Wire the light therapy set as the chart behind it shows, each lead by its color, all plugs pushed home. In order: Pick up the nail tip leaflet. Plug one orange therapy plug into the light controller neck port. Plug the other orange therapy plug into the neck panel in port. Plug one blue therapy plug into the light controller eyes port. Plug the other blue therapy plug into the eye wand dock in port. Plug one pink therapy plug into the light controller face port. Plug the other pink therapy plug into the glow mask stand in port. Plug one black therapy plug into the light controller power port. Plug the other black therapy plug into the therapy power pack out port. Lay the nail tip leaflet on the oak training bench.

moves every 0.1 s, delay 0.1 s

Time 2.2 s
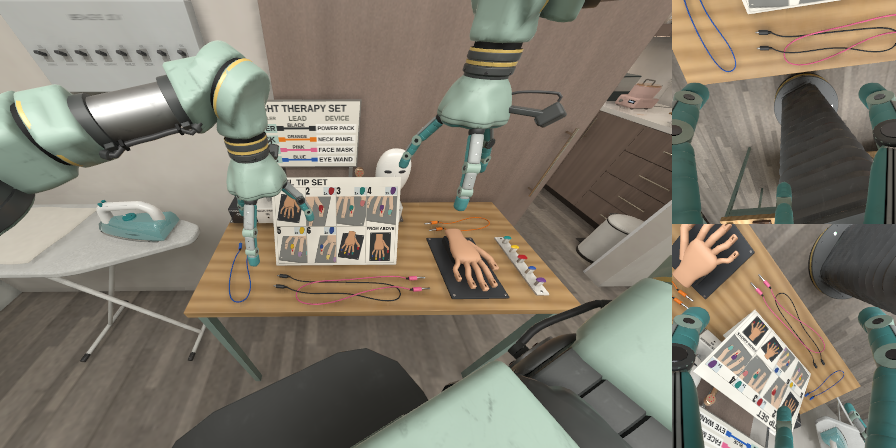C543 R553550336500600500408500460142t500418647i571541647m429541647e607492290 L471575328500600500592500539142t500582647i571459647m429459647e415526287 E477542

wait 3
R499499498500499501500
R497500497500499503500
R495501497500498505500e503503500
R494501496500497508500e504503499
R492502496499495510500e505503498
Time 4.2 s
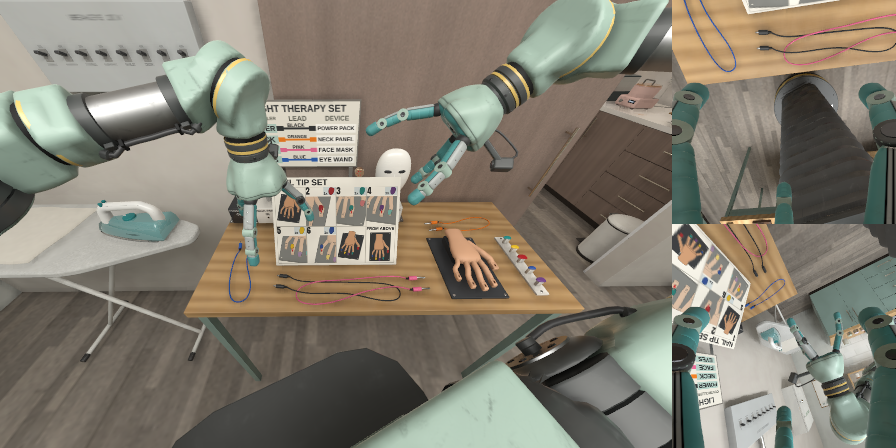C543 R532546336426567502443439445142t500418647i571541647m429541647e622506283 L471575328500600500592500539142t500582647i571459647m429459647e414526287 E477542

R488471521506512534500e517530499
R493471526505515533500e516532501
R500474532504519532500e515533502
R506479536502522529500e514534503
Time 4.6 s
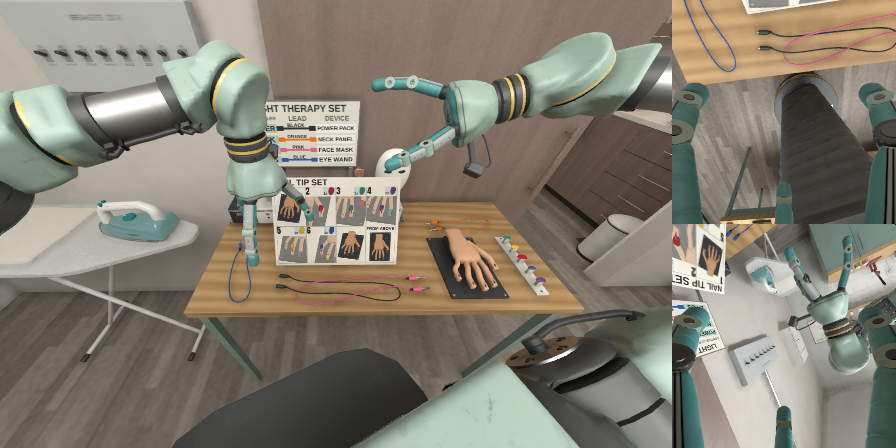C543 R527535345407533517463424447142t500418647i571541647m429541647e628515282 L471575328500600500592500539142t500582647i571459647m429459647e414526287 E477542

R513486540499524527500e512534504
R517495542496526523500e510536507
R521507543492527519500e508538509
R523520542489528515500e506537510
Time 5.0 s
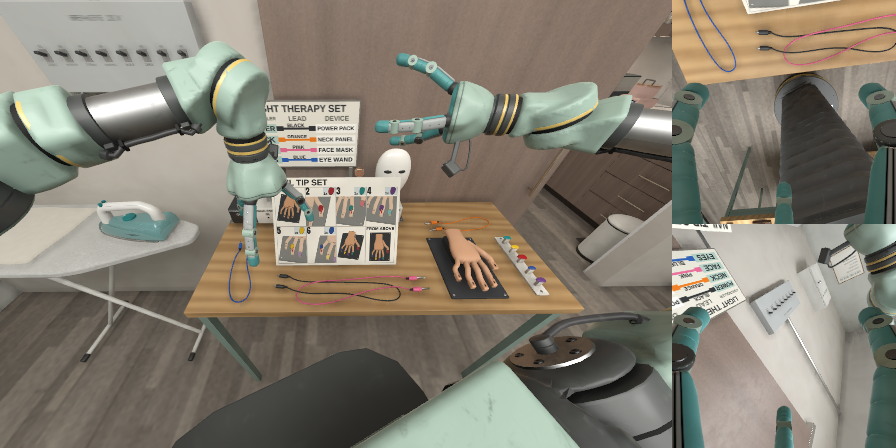C543 R532531360410505543474413457142t500418647i571541647m429541647e633526283 L471575328500600500592500539142t500582647i571459647m429459647e414526287 E477542

R523533538486527510500e504536511
R520546533483526505500e502532512
R516558524479523500500e500534514
R511567515476519496500e498532515
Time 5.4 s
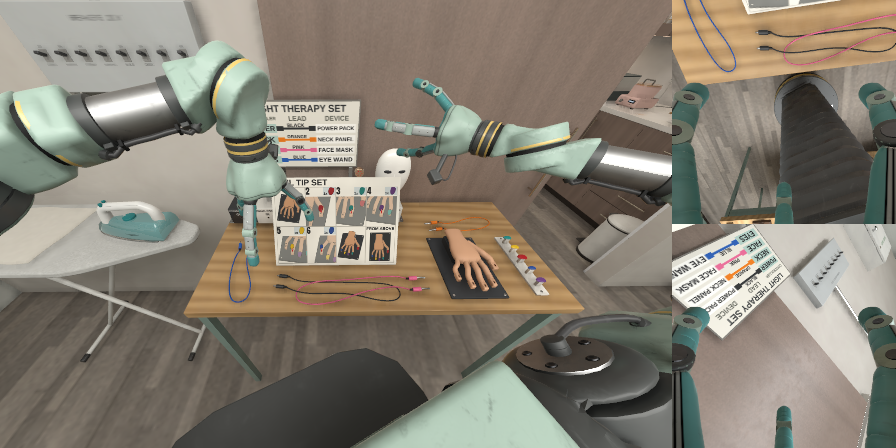C543 R539543374427505568475405480142t500418647i571541647m429541647e634538286 L471575328500600500592500539142t500582647i571459647m429459647e414526287 E477542

R507573505475515491500e496530516
R509574498479511481500e496524515
R514572492484506472500e496519512
R518566486487500465500e496515510
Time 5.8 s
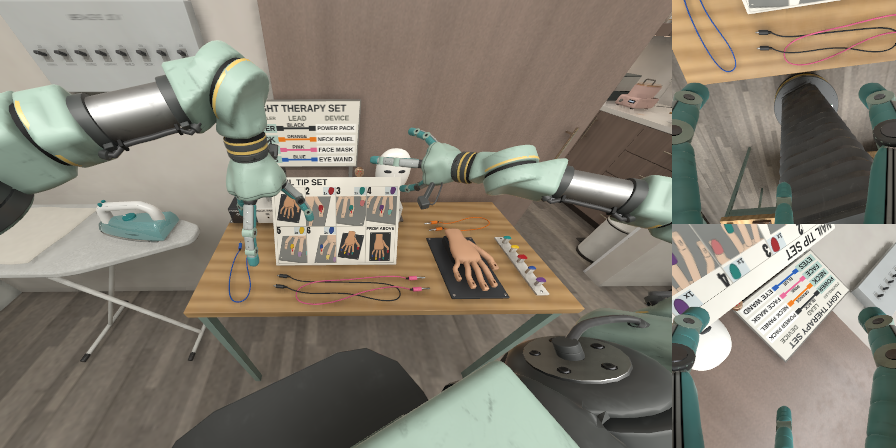C543 R543568377442533575462408511142t500418647i571541647m429541647e634548290 L471575328500600500592500539142t500582647i571459647m429459647e414526287 E477542

R519563479487495463500
R517559472486490463500
R516555466485485465500
R515549462484481467500
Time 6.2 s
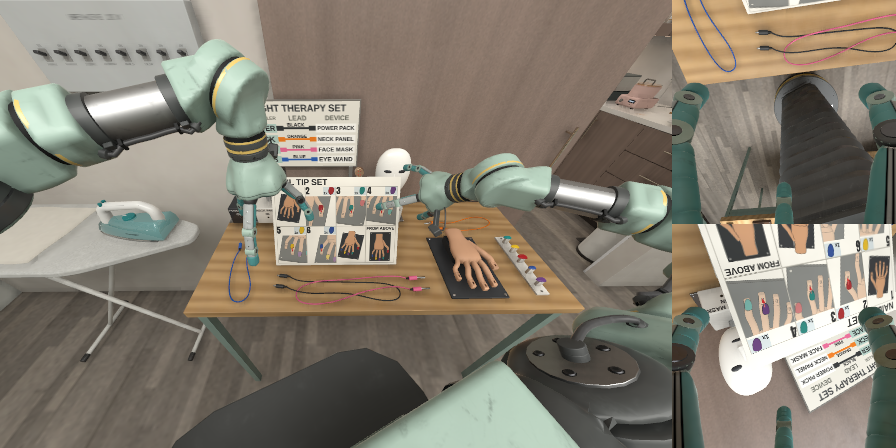C543 R550591370459565564427435519142t500418647i571541647m429541647e633551292 L471575328500600500592500539142t500582647i571459647m429459647e414526287 E477542

R514542460484478469500
R514536459485476471500e495510510
R513530459485474473500e494507511 Le501500501
R513525460485473476500
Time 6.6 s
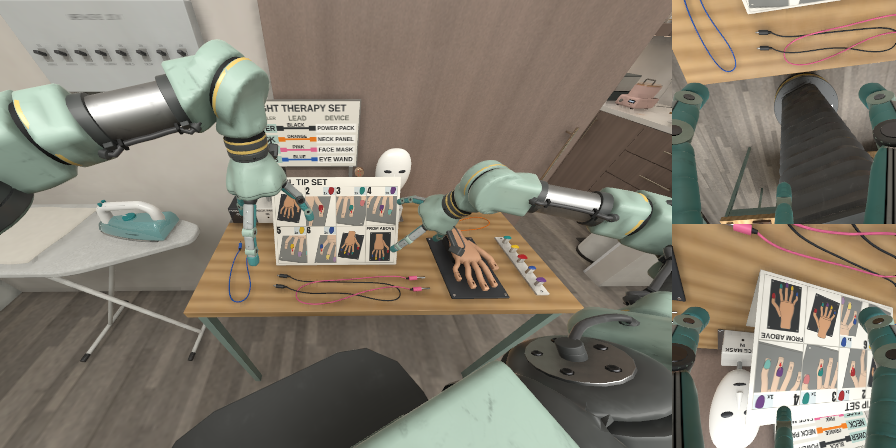C543 R556607357473587541405468506142t500418647i571541647m429541647e632554295 L471575328500600499592500539142t500582647i571459647m429459647e414526287 E477542

R512519463486473479500
R512516465487474482500
R512511468488475485500
R511508471489477487500e496502507 Le502501500
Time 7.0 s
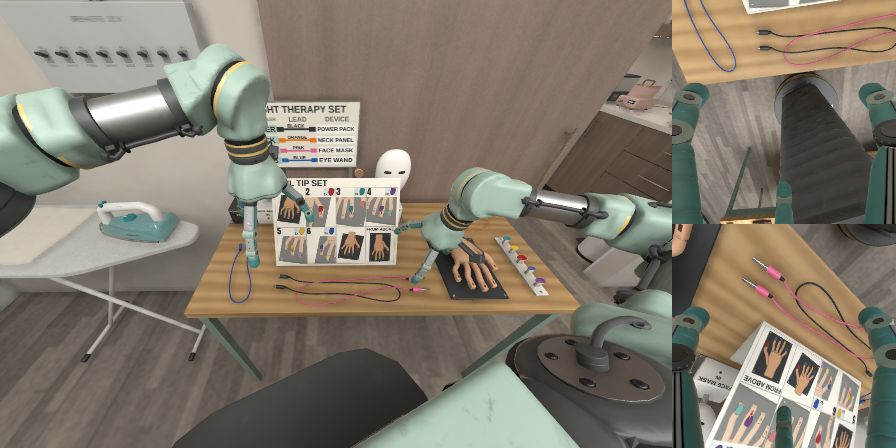C543 R560615344486597520403490478142t500418647i571541647m429541647e630556297 L471576328500600500592500539142t500582647i571459647m429459647e414526287 E477542

R510505475490479489500e495501508
R508503479491481490500
R508502482492483492500
R506501486494487494500
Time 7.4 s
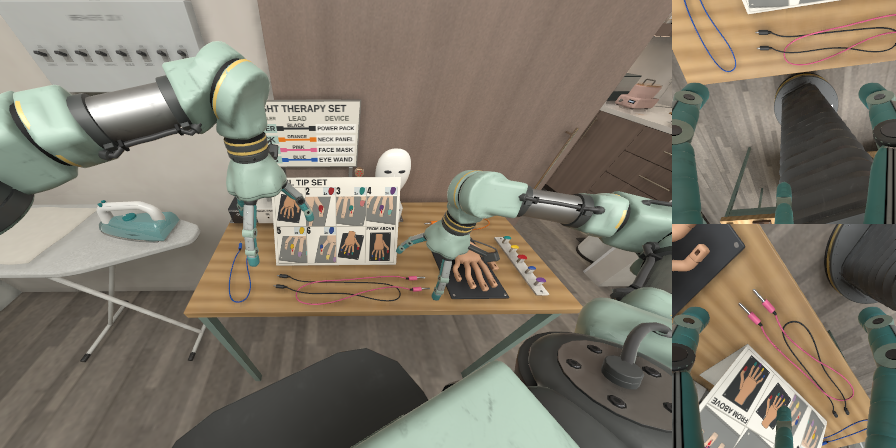C543 R564617335495600506411499455142t500418647i571541647m429541647e629556299 L471575328500600500592500539142t500582647i571459647m429459647e414526287 E477542

R505501489495490496500
R503499492497494497500
R501499495
R500498497499499499500
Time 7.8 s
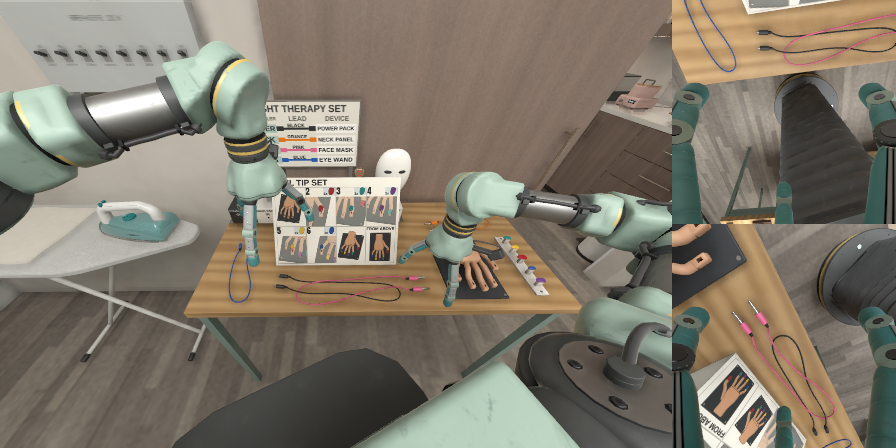C543 R566617332499600501416500446142t500418647i571541647m429541647e629556299 L471575328500600500592500539142t500582647i571459647m429459647e414526287 E477542

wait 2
R499499499
Rt500501500i499500500m501500500 Lt500499500i499501500m501501500
Rt500509500i492496500m508496500 L498499499500498500500t500491500i492505500m508505500
Rt500512500i490494500m510494500 L495499500500496500500t500488500i490506500m510506500
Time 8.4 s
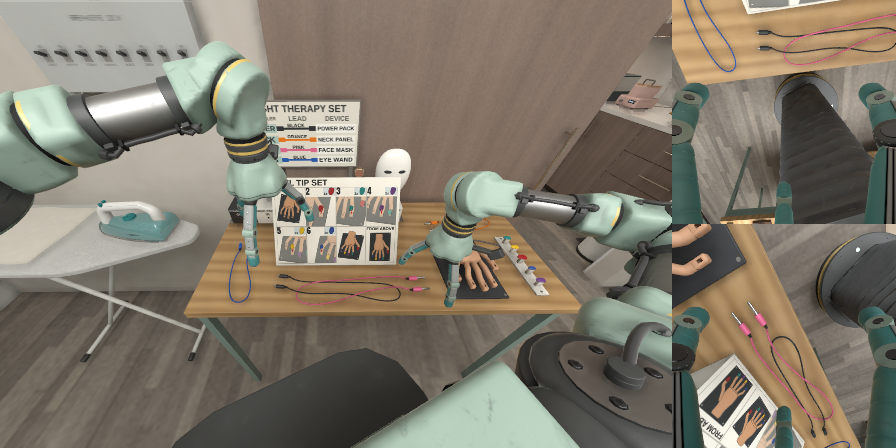C543 R566617332500600500417500445142t500418647i571541647m429541647e629557300 L471575328500600500592500539142t500582647i571459647m429459647e414526287 E477542

Rt500511500i491494500m509494500 L489500501500490500500t500489500i490505500m510505500
Rt500508499i491495499m509495499 L482501502500485501500t500492500i491505500m509505500
Rt500506500i491495500m509495500 L477502504500480501500t500494500i490505500m510505500
Rt500505500i490495500m510495500 L475503505499478501500t500495500i490506500m510506500
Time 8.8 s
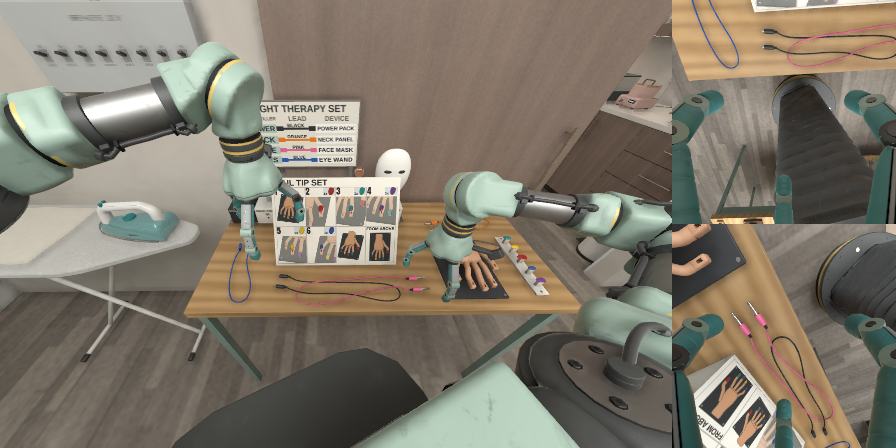C543 R566617332500600500416500445119t500432647i559534647m441534647e628557300 L468575329500600499588501548120t500568647i559466647m441466647e413526287 E477542

Rt500506500i490494500m510494500 L474503505499477501500t500495500i491506500m509506500
Rt500507500i490494500m510494500 L474503505499477501500t500493500i490506500m510506500
Rt500508500i490494500m510494500 L474502505499477502500t500492500i490506500m510506500
Rt500508500i490494498m510494498 L473502505499476501500t500492500i490506500m510506500
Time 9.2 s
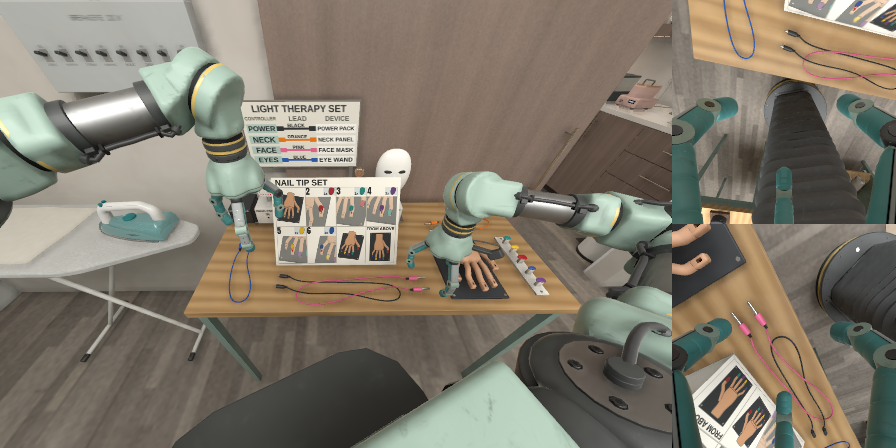C543 R566617332500600500417500445096t500440647i547527647m453527647e629557300 L460577331499600498572502569097t500561647i547473647m453473647e409527285 E477542

Rt500508500i490494494m510494494 L473502505499476501500t500492500i495502500m505502500
Rt500508500i490494490m510494490 L473503505499476501500t500492500i496502500m504502500
Rt500508500i489494488m511494488 L474502506499477501500t500492500i496502500m504502500
Rt500512494i490494491m510494491 L474502506499477501500t500498500i499501500m501501500
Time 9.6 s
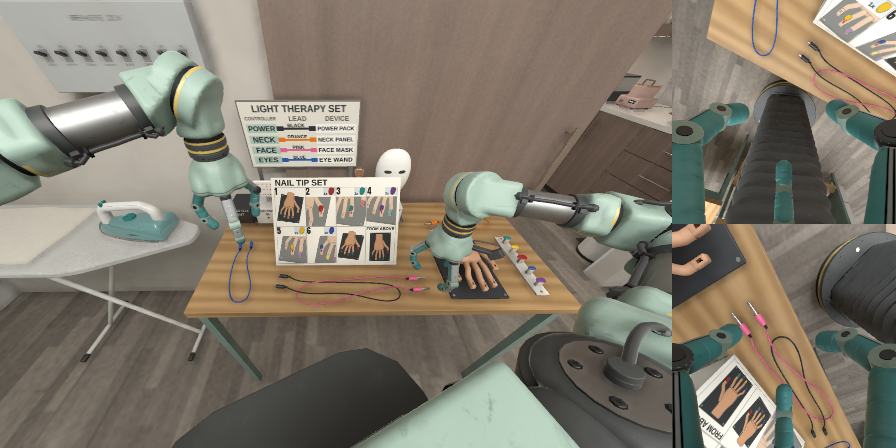C543 R566617332500600500417500445069t500450647i534519641m466519641e629557300 L451578334498600496550504587078t500551647i539477647m461477647e405529283 E477542

Rt500512491i491494496m509494496 L474502506499477501500t500492499i487508497m513508497e495508499
Rt500512488i491495498m509495498 L473503505498476501500t500496500i499501500m501501500
Rt500512491i495497500m505497500 L474503505498477500500t500495500
Rt500509495i495497500m505497500 L474503505498477500500t500498500
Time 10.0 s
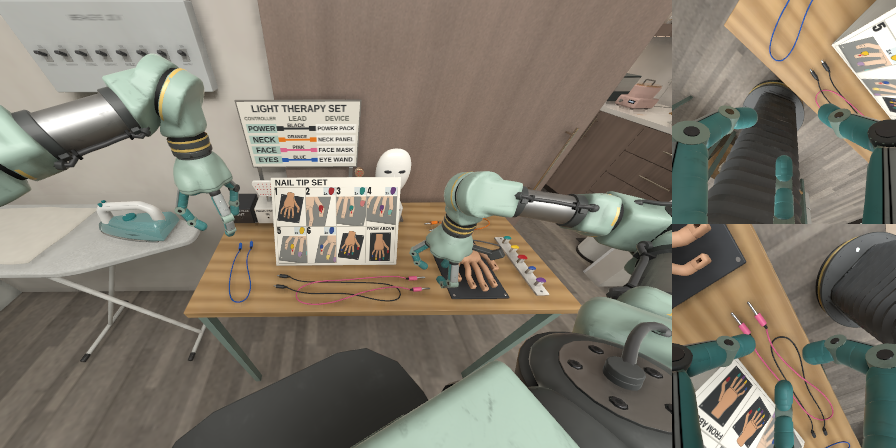C543 R566617332500600500416500445041t500464638i522513633m478513633e629557300 L442579336499600494524506597060t500543647i531482646m469482646e403530282 E477542

Rt500507498 L474502505499477500500
Rt500505499m503498500 L473502505499476501500
Rt500505500i498499500 L473502505499476501500
Rt500506500m501500500 L473503505499476500500
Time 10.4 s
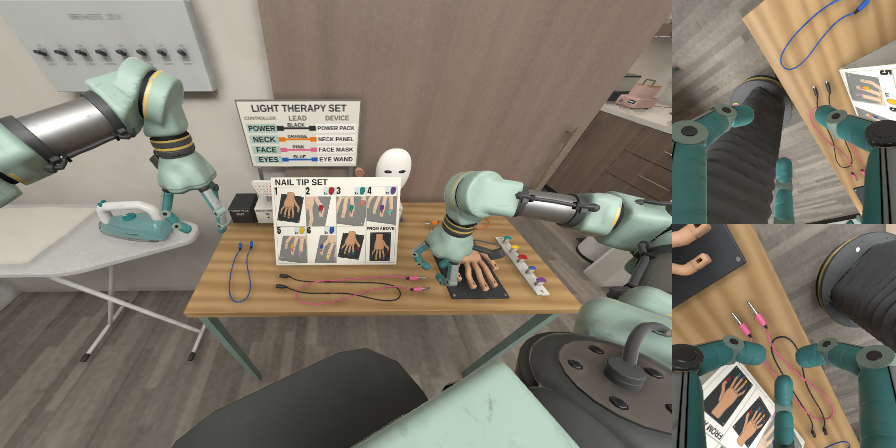C543 R566617332500600500416500445027t500475633i518510633m483510633e629557300 L433580339501600492497508600066t500541647i535480647m465480647e401532281 E477542

Rt500503499i497498498m503499498 L474503505499477500500
Rt500506497i493496495m507496495 L474503505499477499500
Rt500502500i500501500m499500500 L474502505498477500500
Rm498501502 L474502504498478499500
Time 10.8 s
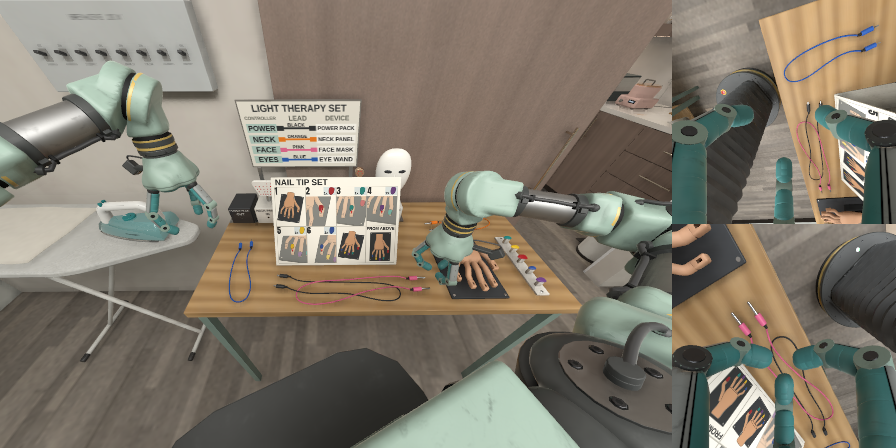C543 R566617332500600500416500445019t500480632i514508631m486508631e629557300 L425581341503599490469510595066t500541647i535480647m465480647e399533281 E477542

Ri504502503 L478502503499481500500
Ri502501501 L484501502500486500500
L490500501500491500500
hold
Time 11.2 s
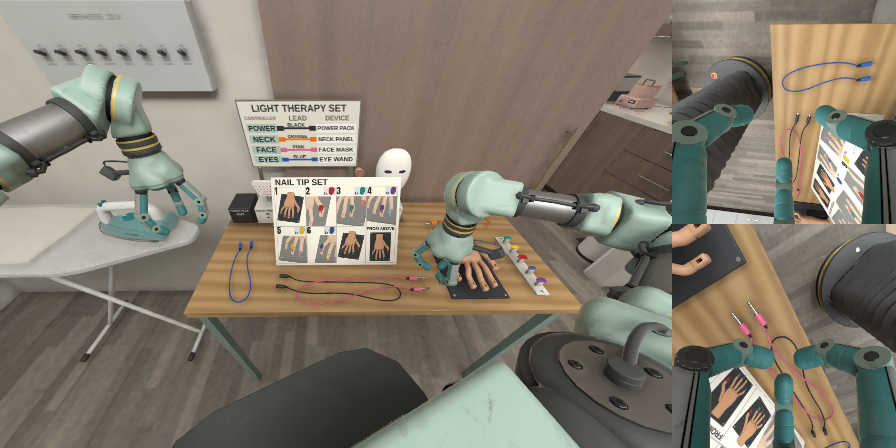C543 R566617332500600500416500445021t500481633i516509633m484509633e629557300 L417582343506599490448512585066t500541647i535480647m465480647e398535280 E477542

hold
hold
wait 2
R499497498 L499499497
R499497497 L499498496
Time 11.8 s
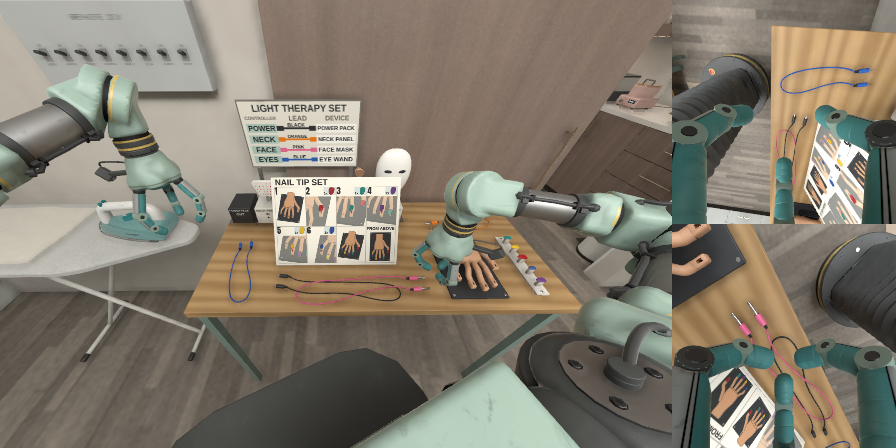C543 R566617332500600500416500445021t500481633i516510633m484509633e629557300 L416582344507599490445512583066t500541647i535480647m465480647e399535280 E477542

hold
hold
hold
hold
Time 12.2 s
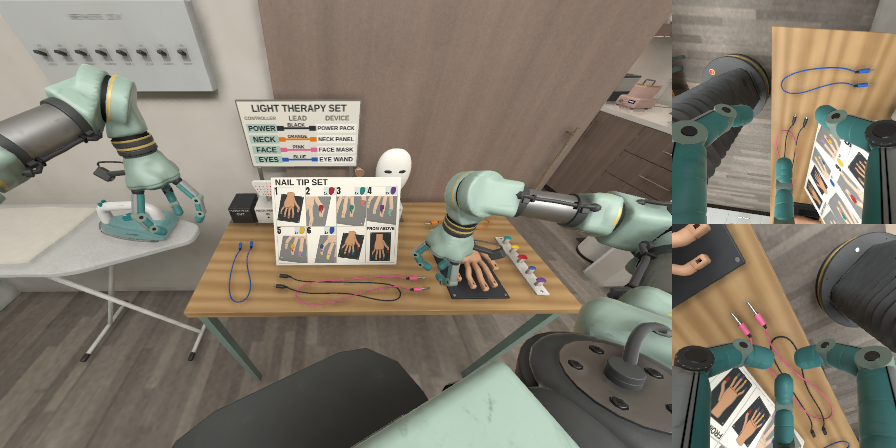C543 R566617331500600500416500445021t500481633i516510633m484509633e629556300 L416582343507599490445512583066t500541647i535480647m465480647e398535280 E477542

B501500497
B504498488
B510496475
R500499500 B516493460
B521491446
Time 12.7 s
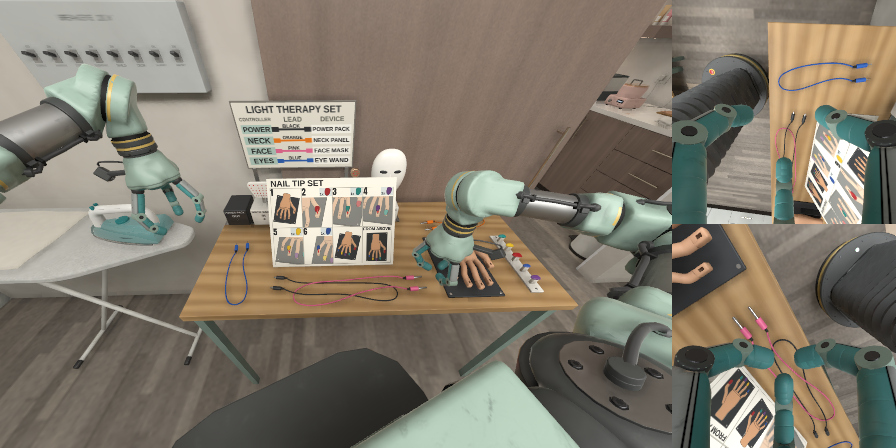C542 R566616332500600500417500445021t500481633i516510633m484509633e629557301 L416582344507599490445512583066t500541647i535480647m465480647e399535281 E477542

B525489435
B528488427
B530487421
B530486419
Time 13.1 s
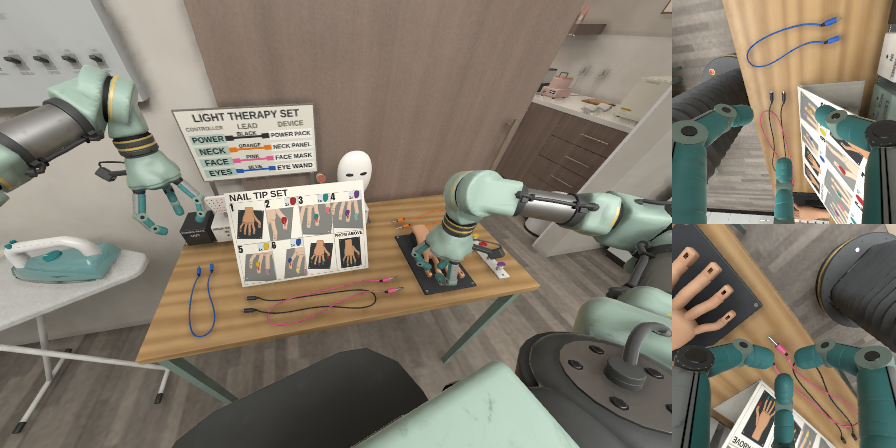C543 R566617332500600499416500445021t500481633i516510633m484509633e629557300 L416583343507599490445512583066t500541647i535480647m465480647e399535280 E477542

B530486420
B528487424
B526488430
B522490440
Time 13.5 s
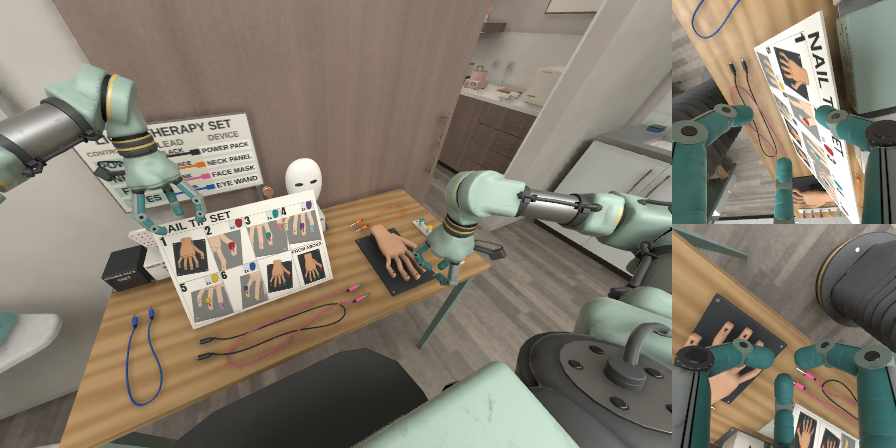C543 R566617331500600500416500445021t500481633i516510633m484509633e629556299 L416582343507599490445512583066t500541647i535480647m465480647e398535280 E477542

B518493453
B513495467
B507497482
hold
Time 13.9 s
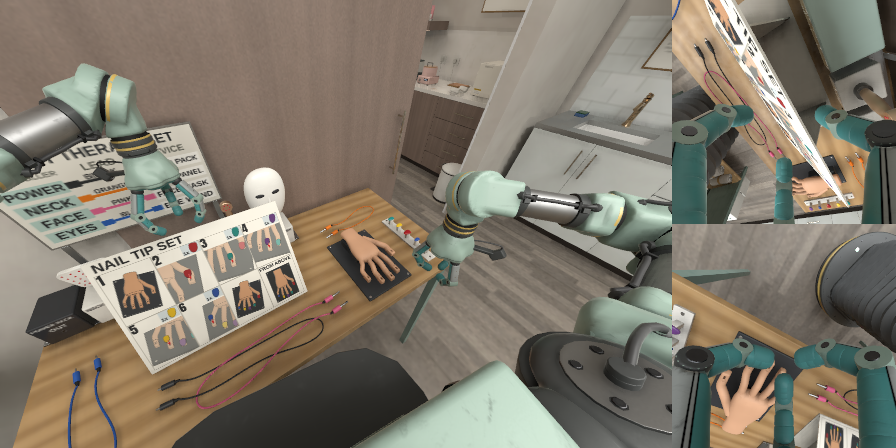C543 R566617331500600499416500445021t500481633i516510633m484509633e629556298 L416582342506599489445512583066t500541647i535480647m465480647e397534279 E477542

hold
hold
hold
hold
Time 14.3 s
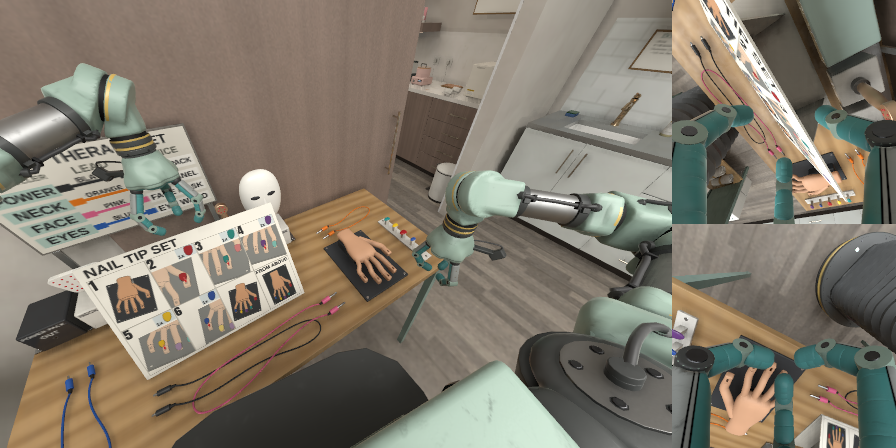C542 R566616331500600500417500445021t500481633i516510633m484509633e629556300 L416582343507599490445512583066t500541647i535480647m465480647e398535280 E477542

hold
hold
hold
hold
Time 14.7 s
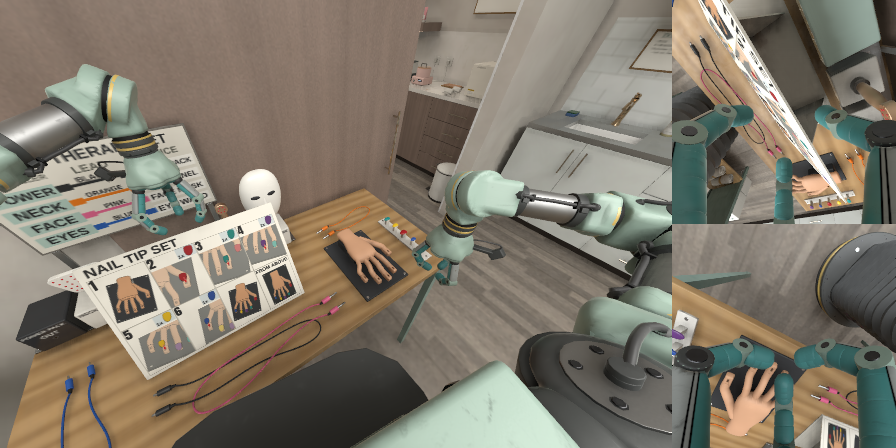C543 R566617331500600499417500445021t500481633i516510633m484509633e629557299 L416582343507599490445512583066t500541647i535480647m465480647e398535280 E477542

L500504497
L500511497t500496500i496502500m504502500
L500520496t500488500i489506500m511506500
L499525496t500488500
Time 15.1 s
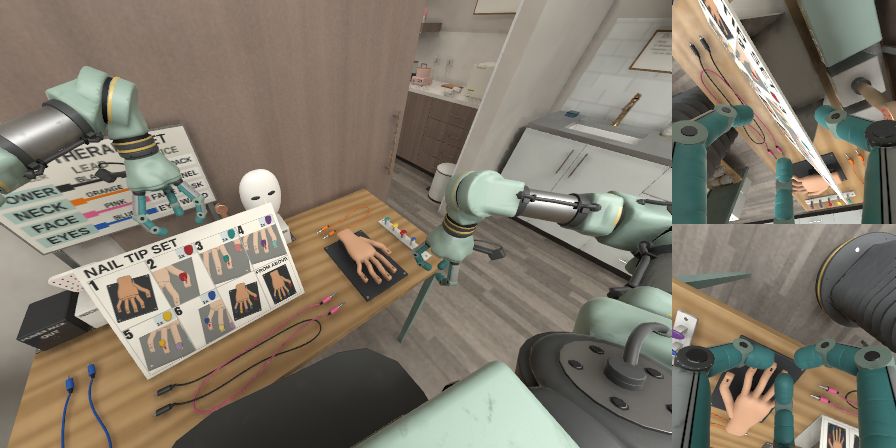C543 R566617331500600500416500445021t500481633i516510633m484509633e629557300 L416584343507599490445512583065t500541647i535480647m465480647e398536280 E477542

L500527496t500488500i489506500m511506500
L499525497t500497499i495503498m505503498
L500520496t500488496i485509494m515509494
L501515496t500495500i496503500m504503500
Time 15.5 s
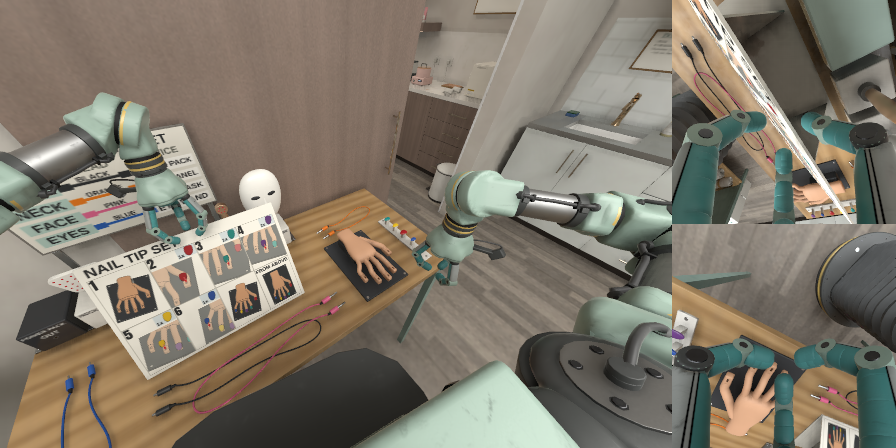C543 R566617331500600499416500445021t500481633i516510633m484509633e629556300 L416593342507599490445512583037t500527646i523487647m477487647e395542279 E477542

L502510495t500498501
L503506494t500500502i501500503m499499503
L502504494t500497501i497501501m503501501
L502502495t500496500i496502500m504502500
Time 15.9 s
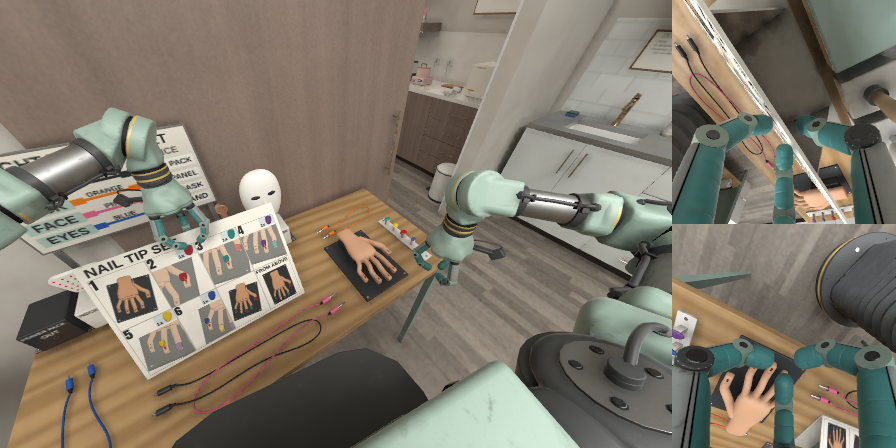C543 R566617331500600500417500445021t500481633i516510633m484509633e629556300 L417597341507599490445512583027t500522646i518490646m482490646e394545279 E477542

Lt500495500i495502500m505503500
Lt500495500i495503500m505503500
Lt500495500i495503500m505503500
Lt500495500i495503500m505503500
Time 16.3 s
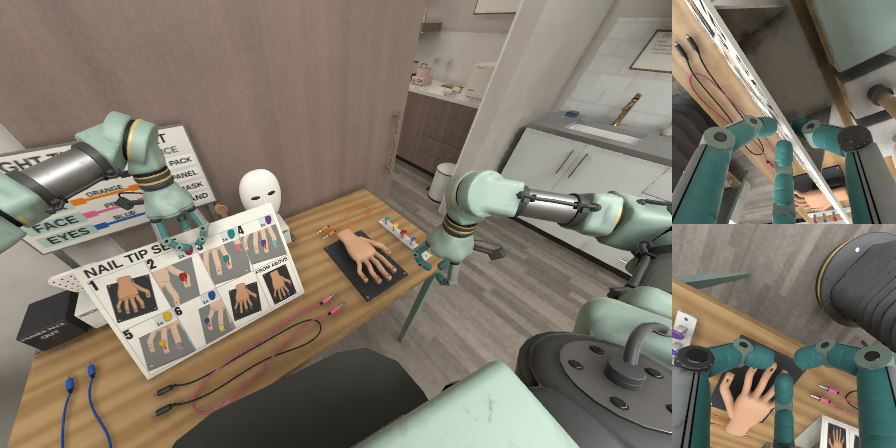C543 R566617331500600500416500445021t500481633i516510633m484509633e629556300 L417598341507599490445512583015t500517647i513492647m487492647e393546278 E477542

Lt500495500i495503500m505503500
Lt500499500i495503500m505503500
Lt500500499i494504499m506504499
Lt500492496i491506494m509506494
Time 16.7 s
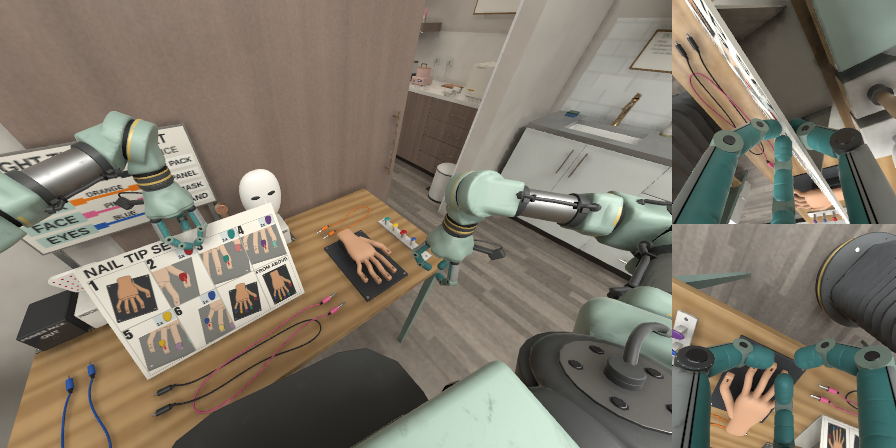C543 R566617331500600500416500445021t500481633i516510633m484509633e629556300 L417598341507599490445512583007t500513647i509494648m491494648e393546279 E477542

Lt500482491i480512485m520513485
Lt500473484i472517474m528518474
Lt500473482i471518472m529518472
L500499497t500473483
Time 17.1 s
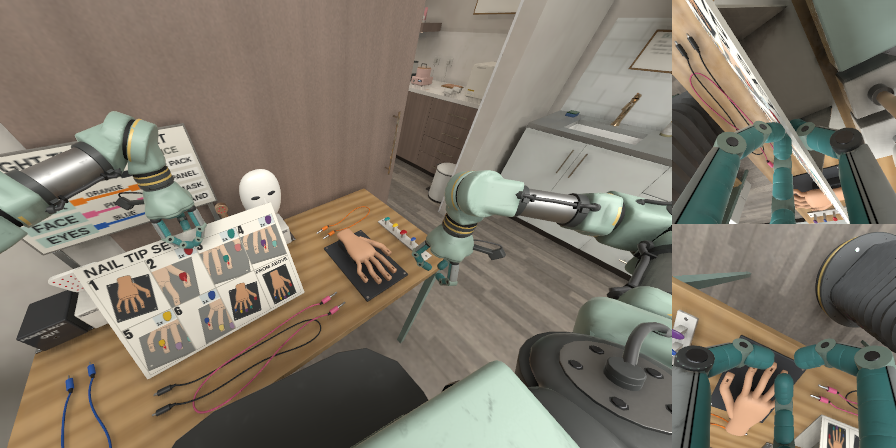C543 R566617331500600500416500445021t500481633i516510633m484509633e629557300 L417598341507599489445513583001t500512647i505495646m495495646e394546279 E477542

L501498496i472518474
L503496493m528518474
L506493489502500501500
L510491483503501501500
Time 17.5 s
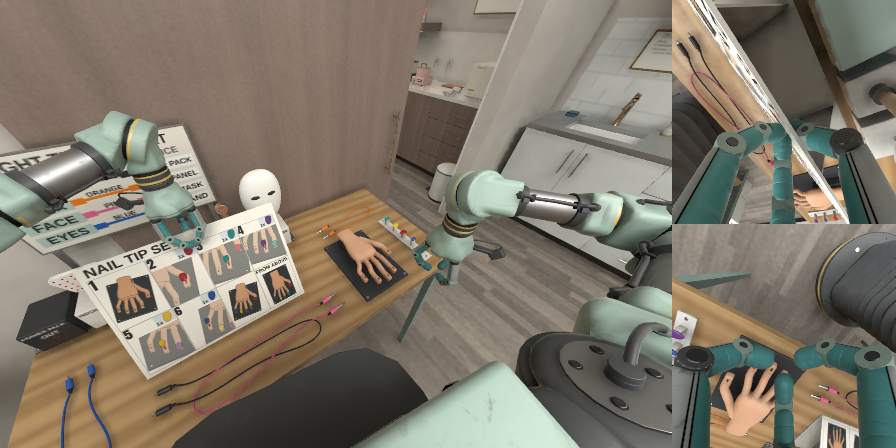C543 R566617331500600500416500445021t500481633i516510633m484509633e629557300 L418598340507599489445513583001t500512647i505496646m495496646e393545278 E477542

L513489479
L515488475503500501500
L517488473503500502500
L518489472503500502500
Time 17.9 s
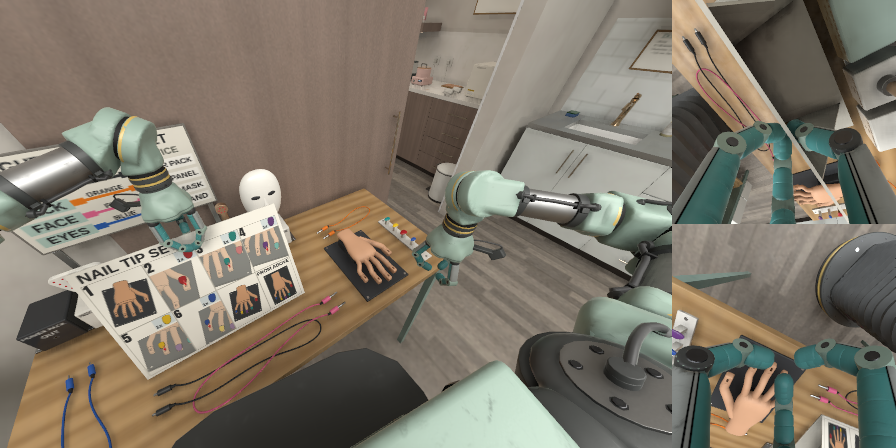C543 R566617331500600500417500445021t500481633i516510633m484509633e629556300 L422594334506599492446510583000t500511646i505496646m495496646e389545275 E477542

L518490472503500502500
L518491472
L518490472502500501500
L518489471502500501500e495502495
